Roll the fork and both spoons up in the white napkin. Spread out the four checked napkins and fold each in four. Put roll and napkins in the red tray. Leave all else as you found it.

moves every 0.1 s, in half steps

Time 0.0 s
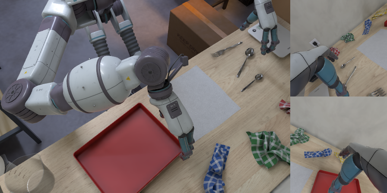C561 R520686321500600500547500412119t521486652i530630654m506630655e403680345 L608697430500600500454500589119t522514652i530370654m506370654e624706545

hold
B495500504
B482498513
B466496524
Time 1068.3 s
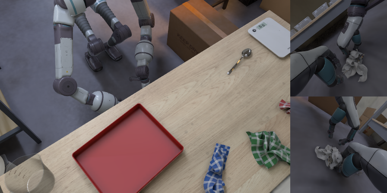C561 R484946463500600499591500540000t519557650i530565651m506564653e378816446 L499935490500600500454500589034t521469653i530415655m506415654e498859627

hold
hold
hold
hold
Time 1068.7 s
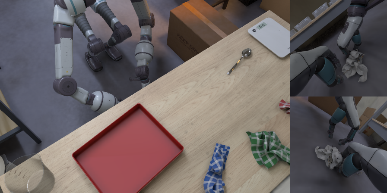C561 R484946463500600499591500540000t519557650i530565651m506564653e378816446 L499935490500600500454500589034t521469653i530415655m506415654e498859627

hold
hold
hold
hold
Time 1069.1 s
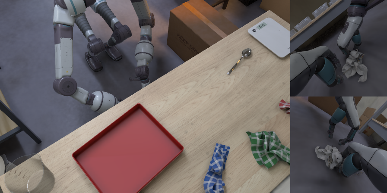C561 R484946463500600499591500540000t519557650i530565651m506564653e378816446 L499935490500600500454500589034t521469653i530415655m506415654e498859627

hold
hold
hold
hold
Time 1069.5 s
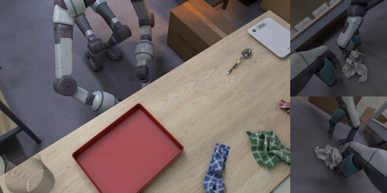C561 R484946463500600500591500540000t519557650i530565651m506564653e378816446 L499935490500600500454500589034t521469653i530415655m506415654e498859627

hold
hold
hold
hold
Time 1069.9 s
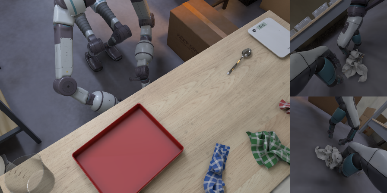C561 R484946463500600500591500540000t519557650i530565651m506564653e378816446 L499935490500600500454500589034t521469653i530415655m506415654e498859627

hold
hold
hold
hold
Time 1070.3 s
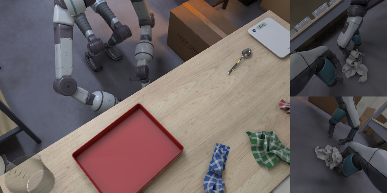C561 R484946463500600500591500540000t519557650i530565651m506564653e378816446 L499935490500600500454500589034t521469653i530415655m506415654e498859627

hold
hold
hold
hold
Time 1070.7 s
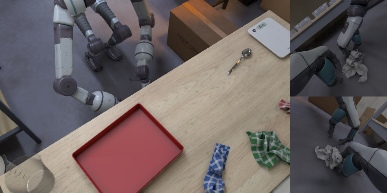C561 R484946463500600500591500540000t519557650i530565651m506564653e378816446 L499935490500600500454500589034t521469653i530415655m506415654e498859627

L500502500t501499500i500501500
L495508493t501496500i500505500m500504500
L487514487500504500500t500495500i500506500m500505500
L484520482i500506500m500505500
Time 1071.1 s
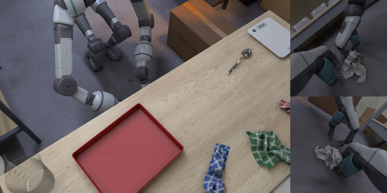C561 R484946463500600500591500540000t519557650i530565651m506564653e379816446 L498936489500600500455500589027t522466653i530419655m506418654e498860626

L486524483500504500500t500497500m500504500
L487528487t500499500i500502499m500501500
L491530491500502500500t501493498i500506498m500503499
L494530495t500499500i500499500m500501500e497502488
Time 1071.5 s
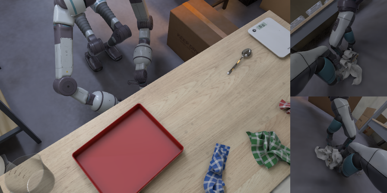C561 R484946463500600499591500540000t519557650i530565651m506564653e379816446 L495942486500600500457500590017t522461652i530425654m506422654e495861622

L496526496t500498500i500501500m500501500e499502490
L496516498t500495499i500503499m500502499
Lt501491498i500507498m500503499
Lt500494498i500505499
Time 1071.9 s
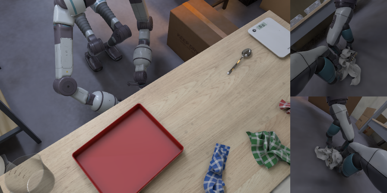C561 R484946463500600499591500540000t519557650i530565651m506564653e378816446 L494945485500600500457500590008t522455651i530429653m506425653e495861621

Lt500499500i500501500
Lt500502501i500499501
Lt500504502i500498501m500500501
hold
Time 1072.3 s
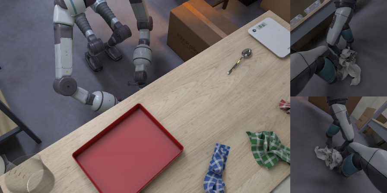C561 R484946463500600499591500540000t519557650i530565651m506564653e378816446 L494945485500600500457500590010t522457652i530429653m506425654e495861621

Lt500499500i500500501m500501500
Lt501488496i499507498m500505498
Lt502476492i499515495m500509497
Lt503473489i499518492m500510496
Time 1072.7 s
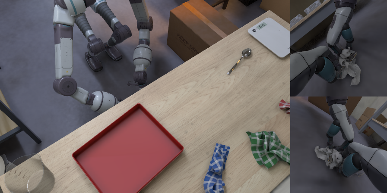C561 R484946463500600500591500540000t519557650i530565651m506564653e378816446 L494945485500600500457500590000t522450650i529432653m506430652e495861621

L500502500
Lt503477490i500517493m501507497
hold
Lt503477490i501518493m501508498
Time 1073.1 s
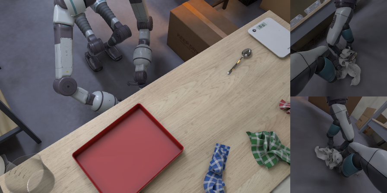C561 R484946463500600500591500540000t519557650i530565651m506564653e378816446 L494945485500600500457500590000t522449650i529432653m506431652e495861621

Lt503476489m500508497
Li499519492m500508497
hold
hold
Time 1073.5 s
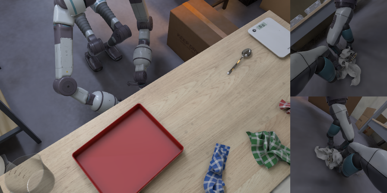C561 R484946463500600500591500540000t519557650i530565651m506564653e378816446 L494945485500600499457501590000t521450651i527433653m506432653e495861621

hold
Lt504474489m500509496
hold
hold
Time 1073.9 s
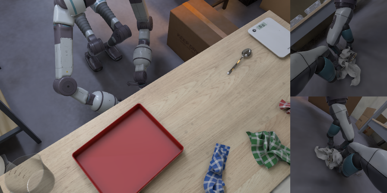C561 R484946463500600499591500540000t519557650i530565651m506564653e378816446 L494945485500600499457501590000t521450651i527433653m505432653e495861621

hold
hold
hold
hold
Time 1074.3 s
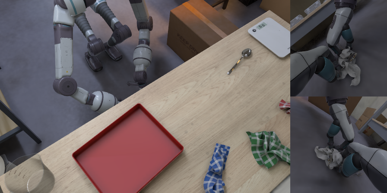C561 R484946463500600499591500540000t519557650i530565651m506564653e378816446 L494945485500600499457501590000t521450651i527433653m505432653e495861621

hold
hold
hold
hold
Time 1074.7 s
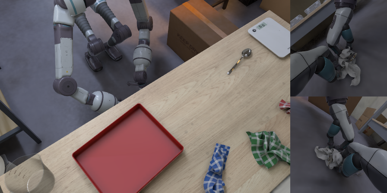C561 R484946463500600499591500540000t519557650i530565651m506564653e379816446 L494945485500600499457501590000t521450651i527433653m505432653e495861621

hold
hold
hold
hold
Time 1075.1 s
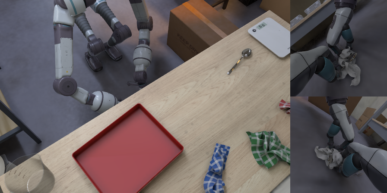C561 R484946463500600499591500540000t519557650i530565651m506564653e379816446 L494945485500600499457501590000t521450651i527433653m505432653e495861621

hold
hold
hold
hold
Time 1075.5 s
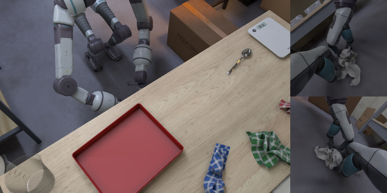C561 R484946463500600499591500540000t519557650i530565651m506564653e379816446 L494945485500600499457501590000t521450651i527433653m505432653e495861621

hold
hold
hold
hold
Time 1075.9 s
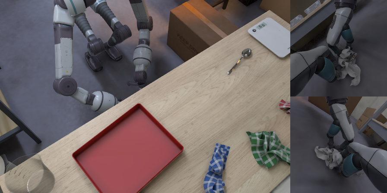C561 R484946463500600499591500540000t519557650i530565651m506564653e379816446 L494945485500600499457501590000t521450651i527433653m505432653e495861621

hold
hold
hold
hold
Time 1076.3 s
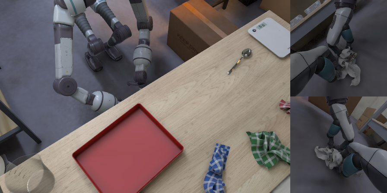C561 R484946463500600499591500540000t519557650i530565651m506564653e379816446 L494945485500600499457501590000t521450651i527433653m505432653e495861621

hold
hold
hold
hold
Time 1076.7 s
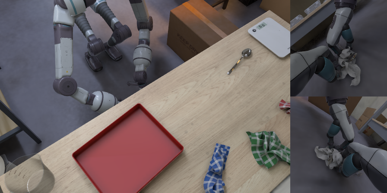C561 R484946463500600499591500540000t519557650i530565651m506564653e379816446 L494945485500600499457501590000t521450651i527433653m505432653e495861621

hold
hold
hold
hold
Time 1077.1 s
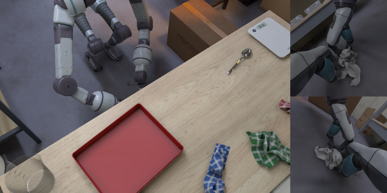C561 R484946463500600499591500540000t519557650i530565651m506564653e379816446 L494945485500600499457501590000t521450651i527433653m505432653e495861621

hold
hold
hold
hold
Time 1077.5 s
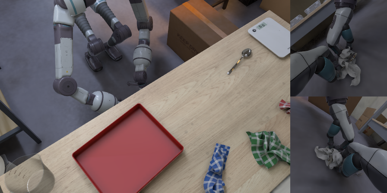C561 R484946463500600499591500540000t519557650i530565651m506564653e379816446 L494945485500600499457501590000t521450651i527433653m505432653e495861621

hold
hold
hold
hold
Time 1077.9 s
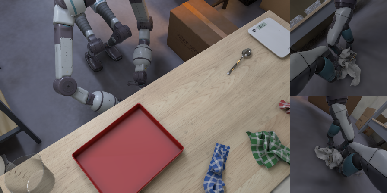C561 R484946463500600499591500540000t519557650i530565651m506564653e379816446 L494945485500600499457501590000t521450651i527433653m505432653e495861621

Rt506520491i499491496m501494497
R499508506t504504498i499501500m500503500
R499504506t503485502i500512502m500509500
R497502506t503478504i500515503m500516502
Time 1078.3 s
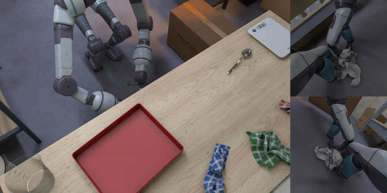C561 R484946464500600500591500541000t520552650i530571652m506570653e379817446 L494945485500600499457501590000t521450651i527433653m505432653e495861621

R498498504t502479504m500514502
R496498502t501483502i500509502
R498498502t500488501i500504501
Rt501492500i500501500
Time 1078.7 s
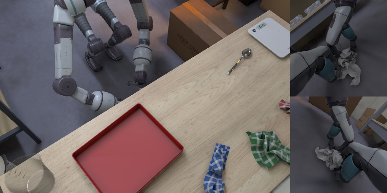C561 R484945464500600500591500541030t521531653i530583655m506581654e378816446 L494945485500600499457501590000t521450651i527433653m505432653e495861621

R500498500t500499500i500499500
Rt500504500
hold
hold
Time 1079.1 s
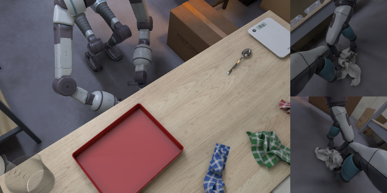C561 R484945464500600500591500540028t522534653i530582655m506581654e378816446 L494945485500600499457501590000t521450651i527433653m505432653e495861621

hold
R500490498e503488492
R500480498e501478486
R503466494500502500500
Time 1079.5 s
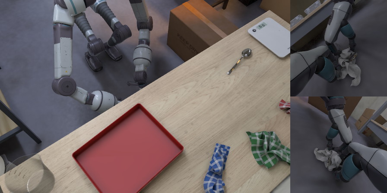C561 R484942464500600500592500540027t522534653i530582655m506582655e378814444 L494945485500600499457501590000t521450651i527433653m505432653e495861621

R500462496
R503458492500504500500
R502460496
R502468496500502500500
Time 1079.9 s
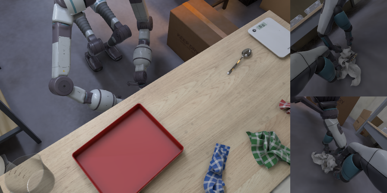C561 R485934462500600500592500538027t522534653i530582655m506581655e376808441 L494945485500600499457501590000t521450651i527433653m505432653e495861621

R500476496500502500500
R500488500
R500496500
hold
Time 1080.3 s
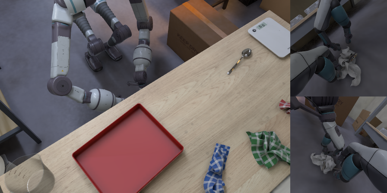C561 R485932462500600500593500537027t522534653i530582655m506581655e375806440 L494945485500600499457501590000t521450651i527433653m505432653e495861621

hold
hold
R494498495500502500500t500499500i500502500m500502500 L495502506502504502500
R489496491500506500500e490492495 L489502511502508502500
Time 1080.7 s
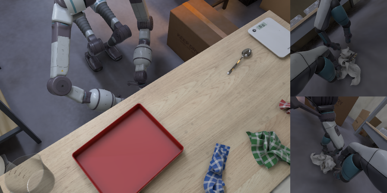C561 R484931461500600500593500536028t522534653i530583655m506582655e374806440 L494945486500600500458500591000t521450651i527433653m505432653e496861621

R483494488500510500500i500501500e482490494 L485502515500512500500
R479494486500512500500 L482500516500516500500
R474496481500512500500 L482500518500518500500t504473488i502520491
R473498483500512500500 L480500518502520502500
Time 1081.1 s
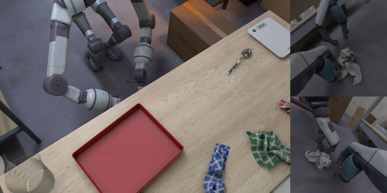C561 R479930458500600500596500529030t522533653i530583655m506583655e369805439 L490945489501600500469501595000t521450651i527433653m505433653e500859624

R475498486500512500500 L484500519502520502500
R477500488500512500500 L488500517500522502500
R475502488500512500500 L490500517500524502500
R471504491500512500500 L491500515500526502500
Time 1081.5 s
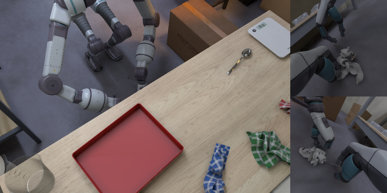C561 R475930456500600500598500521030t522533653i530583655m506583655e361806442 L487944493500600499483501599000t521450651i527433653m505433653e508857627

R471504491500512500500 L493500515502528502500
R469506493500514500500 L493502515502530502500
R472506495500512500500 L495502514500528502500
R472506497500510500500 L495502514500526502500
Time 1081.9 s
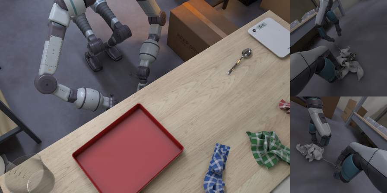C561 R468931455500600500599500511030t522533653i530583655m506583655e353809446 L485945496500600499506501600000t521450651i526433653m505434652e519852626

R480504498500508500500 L497502512502522502500
R482506500500508500500 L499500506502516502500e544480482
L500500504502510500500
R496502500
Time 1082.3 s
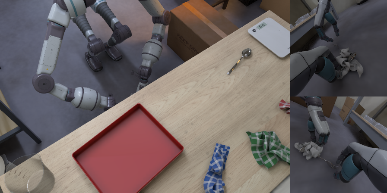C561 R465932455500600500600500507030t522533653i530583655m506583655e348811448 L485945498501600500516500599000t521450651i526433653m505434652e527848624

hold
hold
hold
hold
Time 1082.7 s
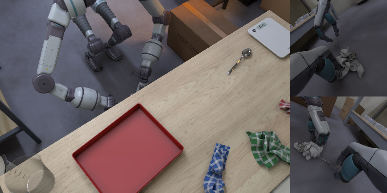C561 R465932455500600500600500507030t522533653i530583655m506583655e348811448 L485945498500600500516500599000t521450651i526433653m505434652e527848623

hold
L500498498
hold
hold
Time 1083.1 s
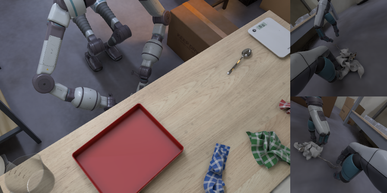C561 R465932455500600500600500507030t522533653i530583655m506583655e348811448 L485944497500600500516500599000t521450651i526433653m505434652e527848623

hold
hold
hold
hold
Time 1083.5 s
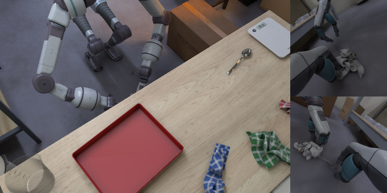C561 R465932455500600500600500507030t522533653i530583655m506583655e348811448 L485944497500600500516500599000t521450651i526433653m505434652e527848623

hold
hold
hold
hold
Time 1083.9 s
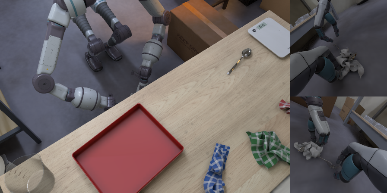C561 R465932455500600500600500507030t522533653i530583655m506583655e348811448 L485944497500600500516500599000t521450651i526433653m505434652e527848623

hold
hold
hold
hold
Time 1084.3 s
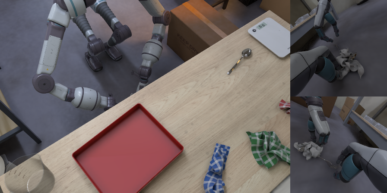C561 R465932455500600500600500507030t522533653i530583655m506583655e348811448 L485944497500600500516500599000t521450651i526433653m505434652e527848623

hold
hold
hold
hold
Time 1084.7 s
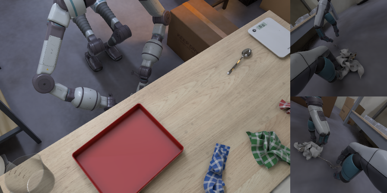C561 R465932455500600500600500507030t522533653i530583655m506583655e348811448 L485944497500600500516500599000t521450651i526433653m505434652e527848623

hold
hold
hold
hold
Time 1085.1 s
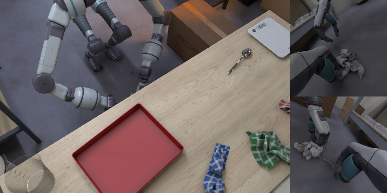C561 R465932455500600500600500507030t522533653i530583655m506583655e348811448 L485944497500600500516500599000t521450651i526433653m505434652e527848623

hold
hold
hold
hold
